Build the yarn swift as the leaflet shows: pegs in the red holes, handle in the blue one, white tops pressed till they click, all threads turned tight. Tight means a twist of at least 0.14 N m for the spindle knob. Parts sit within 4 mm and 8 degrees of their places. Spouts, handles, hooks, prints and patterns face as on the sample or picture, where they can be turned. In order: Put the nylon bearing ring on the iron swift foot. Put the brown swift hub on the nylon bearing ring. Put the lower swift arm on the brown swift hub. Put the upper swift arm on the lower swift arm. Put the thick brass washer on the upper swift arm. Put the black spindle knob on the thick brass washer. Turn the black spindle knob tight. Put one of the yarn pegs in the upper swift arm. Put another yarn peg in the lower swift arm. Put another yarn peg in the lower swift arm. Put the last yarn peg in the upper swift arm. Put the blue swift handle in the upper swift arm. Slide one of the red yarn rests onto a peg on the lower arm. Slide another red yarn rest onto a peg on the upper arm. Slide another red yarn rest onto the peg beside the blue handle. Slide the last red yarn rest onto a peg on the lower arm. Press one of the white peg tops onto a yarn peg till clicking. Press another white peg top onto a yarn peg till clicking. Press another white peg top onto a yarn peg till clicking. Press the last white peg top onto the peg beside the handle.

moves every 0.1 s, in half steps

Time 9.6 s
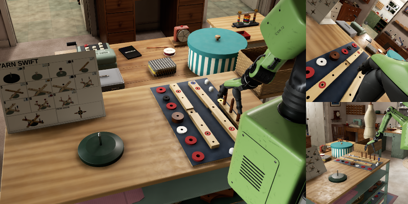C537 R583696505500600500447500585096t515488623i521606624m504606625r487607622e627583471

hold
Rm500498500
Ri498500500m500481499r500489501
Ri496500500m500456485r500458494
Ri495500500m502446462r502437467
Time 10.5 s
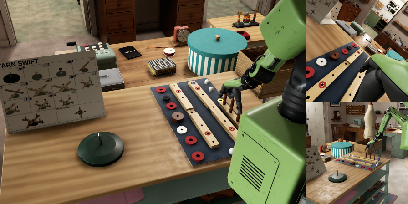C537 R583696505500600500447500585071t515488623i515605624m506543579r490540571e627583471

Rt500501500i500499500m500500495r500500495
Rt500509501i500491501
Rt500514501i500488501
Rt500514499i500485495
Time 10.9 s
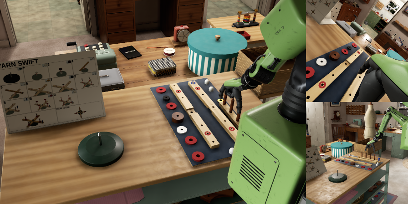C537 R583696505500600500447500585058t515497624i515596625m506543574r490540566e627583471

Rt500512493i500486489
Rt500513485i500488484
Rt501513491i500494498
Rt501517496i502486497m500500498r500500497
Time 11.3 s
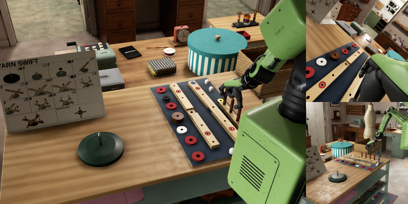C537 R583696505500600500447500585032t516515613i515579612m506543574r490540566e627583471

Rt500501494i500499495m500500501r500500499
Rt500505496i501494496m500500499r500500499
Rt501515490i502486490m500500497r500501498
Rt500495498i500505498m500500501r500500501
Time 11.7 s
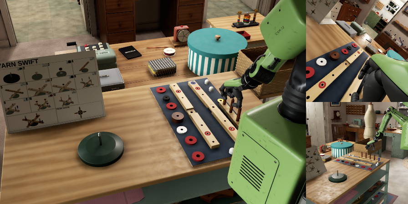C537 R583696505500600500447500585014t516526607i517567607m506543572r490541564e627583471

Rm500500502
hold
Rr500500501
hold
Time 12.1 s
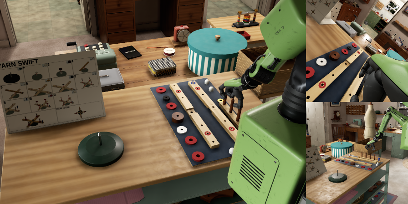C537 R583696505500600500447500585030t516516607i516579607m506543574r490540566e627583471

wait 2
B500500501
B500500509
B500500522
R496500499 B500500537
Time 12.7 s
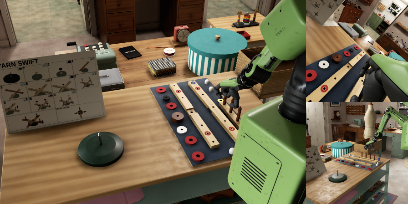C537 R577696505500600500443500582030t516516607i516579607m506543574r490540566e624583472

B500500550
B500500560
R496500499 B500500567
B500500571
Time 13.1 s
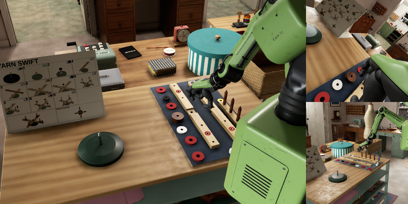C537 R548696501500600500429500570030t516516607i516579607m506543574r490540566e602583477

B500500573
B500500571
B500500566
B500500558
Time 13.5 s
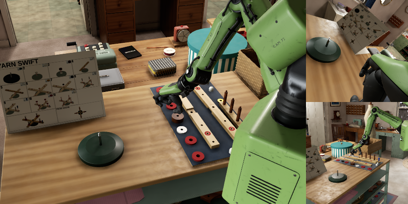C537 R518696491500600500416500554030t516516607i516579607m506543574r490540566e576583479

B500500547
B500500535
R504498501 B500500521
B498500510
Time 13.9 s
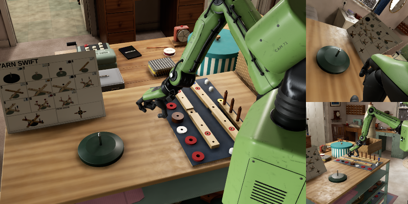C537 R506696485500600500411500546030t516516607i516579607m506543574r490540566e562583477

R504500503 B488500514
B473499530
R505496495 B462499544
R505492491 B460498545
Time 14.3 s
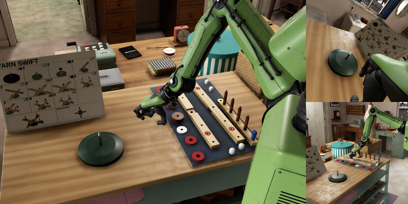C537 R506696472500600500407500537030t516516607i516579607m506543574r490540566e562583471

B468499537
B484500519
R495508509
hold
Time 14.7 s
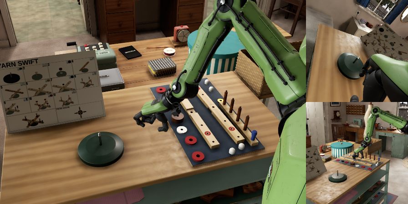C537 R506696465500600500405500532030t516516607i516579607m506543574r490540566e562583466

hold
hold
R505494495
hold
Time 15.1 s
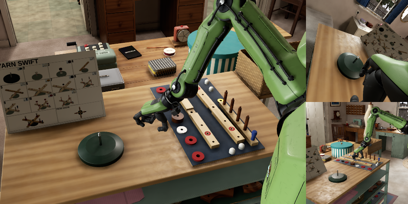C537 R506696465500600500405500532030t516516607i516579607m506543574r490540566e562583466

hold
hold
R500508500e500508500
R502522498e500524500
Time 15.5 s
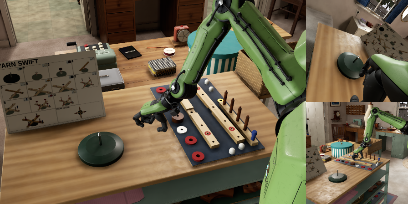C537 R506698465500600500405500532030t516516607i516579607m506543574r490540566e562584466

R500538498e498538500
R498546500e498544500
R498542500e500542500
R500528500e502530500
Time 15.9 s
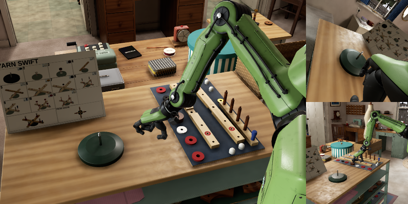C537 R506707465500600500405500532030t516516607i516579607m506543574r490540566e562593466

Re502512500
R500500498
hold
hold
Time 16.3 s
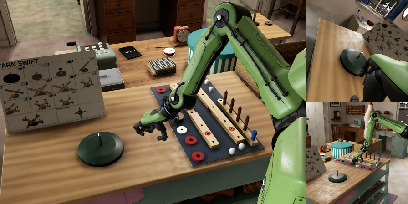C537 R506707465500600500405500532030t516516607i516579607m506543574r490540566e562594466

R504502503500502502500
R518504513501510506500
R535504523502518512500
R548504531502526516500
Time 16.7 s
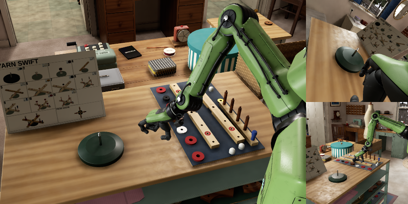C537 R510708469494600501409494541030t516516607i516579607m506543574r490540566e568597470

R556504534501530518500
R556504534503532519500
R554504532504532517500
R554504530504532515500
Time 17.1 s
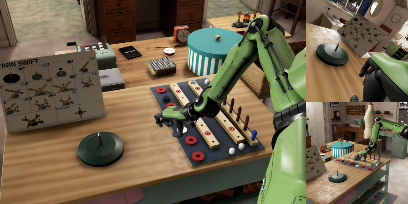C537 R522709476481598506423482562030t516516607i516579607m506543574r490540566e592609478

R552504532504534515500
R546504531504534515500
R540506528504532513500
R535506525504532511500
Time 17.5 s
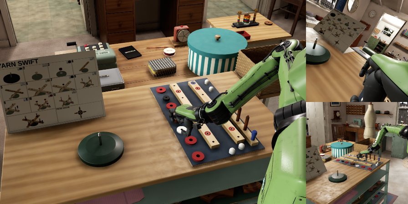C537 R532710483474595514443473578030t516516607i516579607m506543574r490540566e616629478

R527508522505534509500
R519510521503536507500
R513510520501536504500
R507508523497536504500
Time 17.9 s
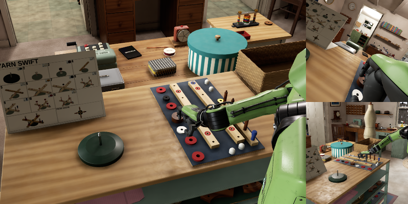C537 R536712488475594523467470590030t516516607i516579607m506543574r490540566e629657467

R500506524496536501500
R498504526496536499500
R498500524494534497500
R500500526494532497500
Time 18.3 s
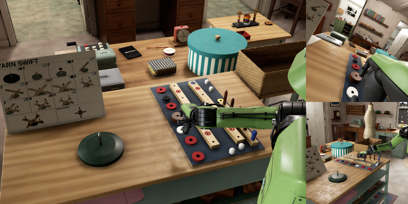C537 R536713494482595524492474596030t516516607i516579607m506543574r490540566e623676459

R500500526492534497500
R500498528490534497500
R500498528490534497500
R502500531490536499500
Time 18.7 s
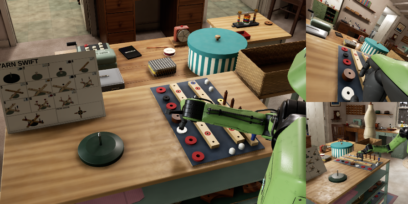C537 R536713500490597520517481597030t516516607i516579607m506543574r490540566e611684456

R504500531488536498500
R504502531488534496500
R504504529488534496500
R506510525486534496500
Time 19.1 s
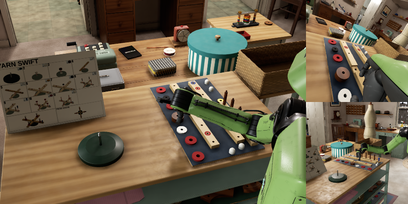C537 R537714506497599513542490590030t516516607i516579607m506543574r490540566e599686456

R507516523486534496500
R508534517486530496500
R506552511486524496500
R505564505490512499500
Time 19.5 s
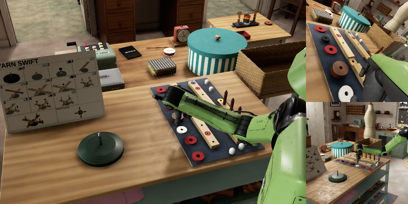C537 R538723509501600502559498581030t516516607i516579607m506543574r490540566e590686455

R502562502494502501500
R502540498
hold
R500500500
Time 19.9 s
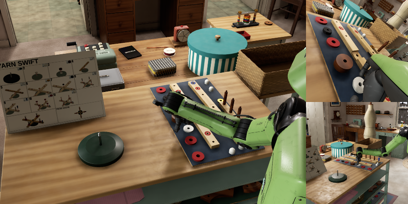C537 R538730509500600500559500581030t516516607i516579607m506543574r490540566e589688453

hold
R498498500
R487486492498498500500
R474476484494492499500
R463482478492480501500
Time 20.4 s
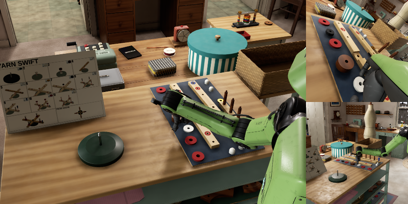C537 R536728507500600498557502582030t516516607i516579607m506543574r490540566e587688453

R457492474492472501500
R456496471492468501500
R454496471494466501500
R451496473494464501500
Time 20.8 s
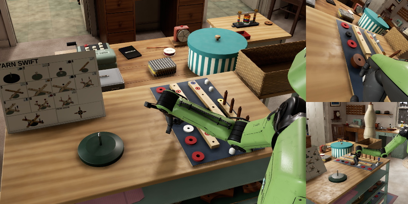C537 R526727501501600492536507593030t516516607i516579607m506543574r490540566e584690450

R453496473496464501500
R452498471497466504500
R454498471497466504500
R454496471498466502500
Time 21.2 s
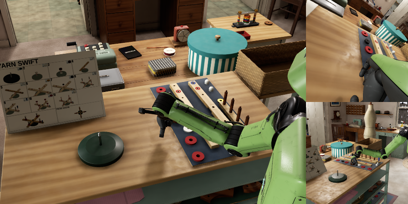C537 R516726495502599490510510599030t516516607i516579607m506543574r490540566e580692447

R452496471500466502500
R452498471500466502500
R452498471502464502500
R450496470503464505500
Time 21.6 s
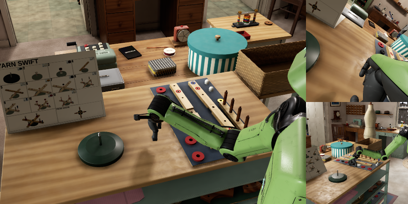C537 R506725489503599490483510598030t516516607i516579607m506543574r490540566e576694443

R450496470503466505500
R450496468503466505500
R452498469505466505500
R450498468505466505500
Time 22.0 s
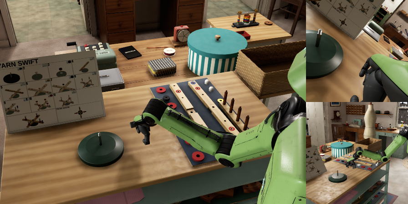C537 R496724482502600494458506590030t516516607i516579607m506543574r490540566e572696439

R450496468505468505500
R456496471507470505500
R463498474508474503500
R478498485504486503500
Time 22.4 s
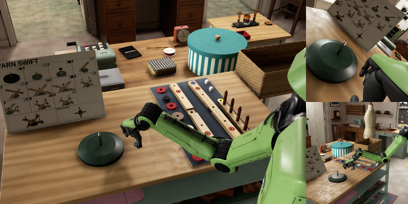C537 R486724477500600500438500579030t516516607i516579607m506543574r490540566e568697434

hold
hold
hold
B500500496
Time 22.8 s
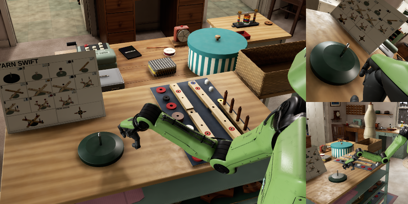C537 R485724476500600500437500578030t516516607i516579607m506543574r490540566e568697434

B500500485
B500500468
B500500453
R504500503 B500500442
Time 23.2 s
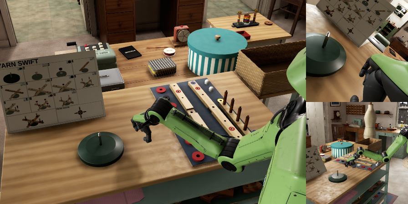C537 R499724487500600500446500584030t516516607i516579607m506543574r490540566e575697436

B500500434
B500500431
B500500433
B501500439
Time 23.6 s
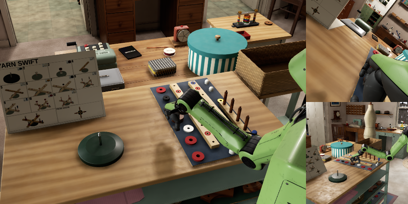C537 R530724505500600500464500593030t516516607i516579607m506543574r490540566e593697439

B501500449
B500500461
B500500476
R498498498
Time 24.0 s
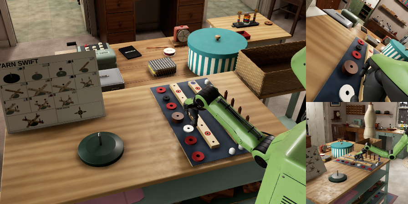C537 R546724511500600500474500597030t516516607i516579607m506543574r490540566e604697439

hold
hold
hold
hold
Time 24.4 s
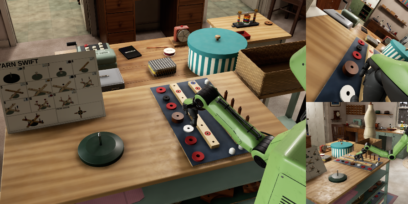C537 R545724511500600500474500596030t516516607i516579607m506543574r490540566e604697439

R504512501
R504524501
R504530501
R502526500500498500500
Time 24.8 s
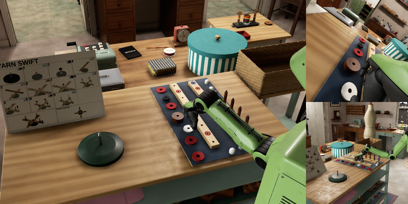C537 R546729511500600500473500596030t516516607i516579607m506543574r490540566e605698438

R500516500
R500506500
hold
hold
R502514498
